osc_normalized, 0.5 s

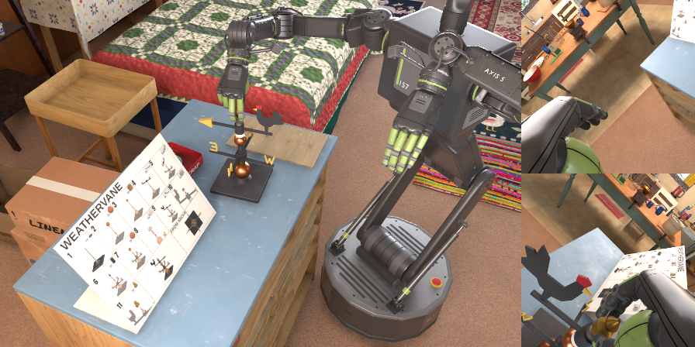R 509 -275 267, 5 4 -100, 74 67 6, 17, tips 15 30 124, 24 60 125, 6 63 125, -10 43 56, -22 42 51. L 383 179 390, 0 0 -100, -95 -31 0, 96, tips 15 12 123, 21 -106 124, 4 -106 125, -13 -107 122, -28 -104 102. Base. Camera 1077 639 1059, -42 -59 -69, -81 58 -1

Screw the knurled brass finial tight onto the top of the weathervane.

[-0.002, 0.004, -0.016, 0.000, 0.000, 0.000, 0.95, 0.000, 0.000, 0.000, 0.000, 0.000, 0.000, 0.000, 0.000, 0.000, 0.000, 0.000, 0.000, 0.000, 0.000, 0.000, 0.000, 0.000, 0.000, 0.000, 0.000, 0.000, -1.00, 0.000, 0.000, 0.000, 0.000, 0.000, 0.000, 0.000, 0.000, 0.000, 0.000, 0.000, 0.000, 0.000, 0.000, 0.000, 0.000, 0.000, 0.000]
